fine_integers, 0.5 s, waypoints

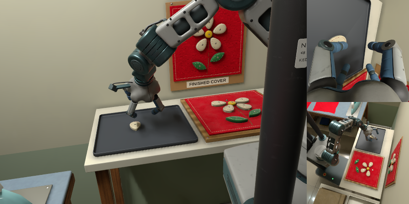R 462 418 67, 61 16 -77, 71 -55 45, 83, tips 0 -51 157, 51 0 157, 0 51 157, -50 0 157. Camera -361 307 409, 92 8 -38, 5 -100 -8
46173,41788,6739,24319,13915,9641,8313,0,-5125,15717,5063,0,15717,0,5089,15707,-5030,0,15698

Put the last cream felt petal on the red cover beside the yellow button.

45028,46479,5738,24620,13085,9569,8336,0,-5151,15705,5097,0,15722,0,5123,15712,-5059,0,15701
